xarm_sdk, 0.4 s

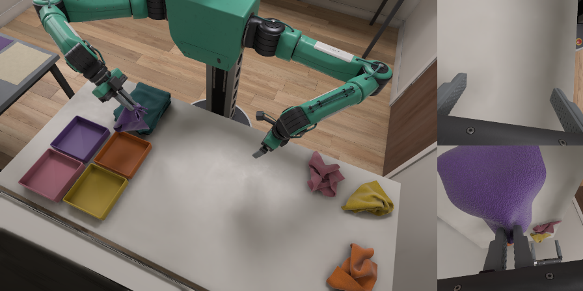R 542 -87 314, -1 64 -77, -100 -1 1, 10. L 422 386 208, -4 -30 -95, -99 16 -1, 110. Base. Camera 960 403 1049, -47 -17 -86, -41 91 4
right.set_servo_cartesian([542.2, -86.9, 313.7, 179.4, 39.5, -90.0])
right.set_gripper_position(75)
left.set_servo_cartesian([421.7, 385.7, 207.8, -179.6, -17.8, -99.4])
left.set_gripper_position(850)
base.move(0.0, 0.0, 0.0)

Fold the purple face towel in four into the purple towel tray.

right.set_servo_cartesian([539.1, -73.6, 313.7, 179.5, 39.6, -90.0])
right.set_gripper_position(60)
left.set_servo_cartesian([420.6, 395.4, 207.2, -179.5, -18.1, -99.7])
base.move(0.0, -0.1, 0.0)
